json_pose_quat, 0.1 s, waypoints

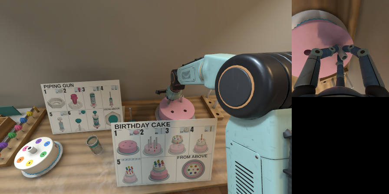R 592 -4 922, 38 -3 -92, 80 -49 34, 13, tips 0 -13 145, 12 8 146, -14 8 146. Base. Head -6 42. Camera 60 202 1445, 73 -7 -67, -10 -100 0
{"arm": {"position": [0.592, -0.004, 0.922], "rotation": [0.109, 0.848, 0.493, 0.161], "gripper": 0.013, "thumb": [0.000, -0.013, 0.145], "index": [0.012, 0.008, 0.146], "middle": [-0.014, 0.008, 0.146]}, "base": [0.000, 0.000, 0.000], "head": [-0.098, 0.740]}

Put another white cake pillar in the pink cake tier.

{"arm": {"gripper": 0.021, "thumb": [0.000, -0.018, 0.146], "index": [0.016, 0.010, 0.146], "middle": [-0.018, 0.010, 0.146]}}
